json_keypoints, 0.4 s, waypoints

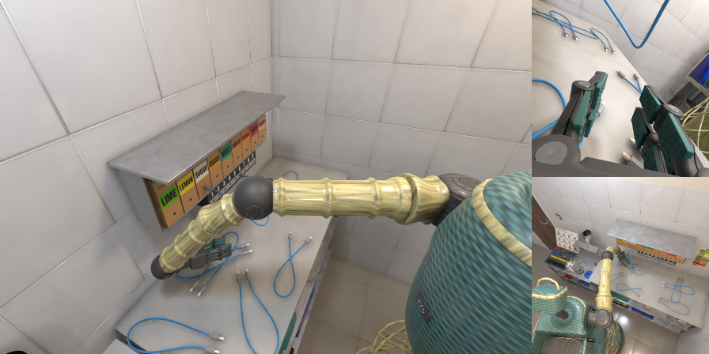R 756 -321 117, -77 -60 -20, -64 75 20, 42. Base. Camera 501 319 919, 10 -81 -57, -99 -10 -2
{"arm": {"points": [848.2, -249.0, 140.6, 775.4, -344.8, 110.6, 735.7, -298.2, 123.1]}, "base": [0.0, 0.0, 0.000]}

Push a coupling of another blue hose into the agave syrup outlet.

{"arm": {"points": [823.9, -318.6, 101.2, 738.1, -396.2, 56.7, 710.3, -340.4, 56.7]}}
